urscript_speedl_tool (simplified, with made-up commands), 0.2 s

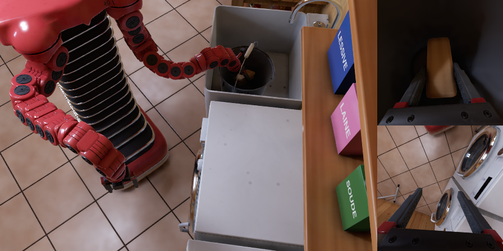R -247 1234 413, 0 100 0, 98 0 20, 80. L 262 1563 1120, 40 90 18, 78 -23 -58, 56. Camera 2281, -1 88 47, 100 1 0

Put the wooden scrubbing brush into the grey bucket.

right: speedl(in_tool([0.000, 0.001, 0.000, 0.00, 0.00, 0.00]), a=5)
right: rq_move(0)
left: speedl(in_tool([-0.081, -0.052, 0.159, 0.18, -0.41, 0.16]), a=5)
left: rq_move(110)
